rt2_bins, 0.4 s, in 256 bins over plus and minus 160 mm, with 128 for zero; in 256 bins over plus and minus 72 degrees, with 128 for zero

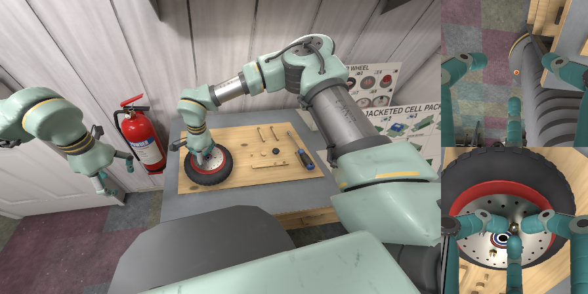R 471 -23 76, 0 0 -100, 99 -14 0, 16, tips 0 -16 133, 14 9 133, -14 8 133. L 393 241 148, 1 0 -100, 54 -84 0, 70, tips 0 43 147, 37 -21 147, -37 -21 147. Base. Head -13 49. Camera 102 -15 561, 63 -14 -76, -22 -98 0

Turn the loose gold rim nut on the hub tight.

0 128 128 128 128 128 141 226 128 128 128 128 128 128 128 128 128 128 128 128 128 128 128 130 128 128 128 128 128 128 128 128 128 128 128 128 128 128
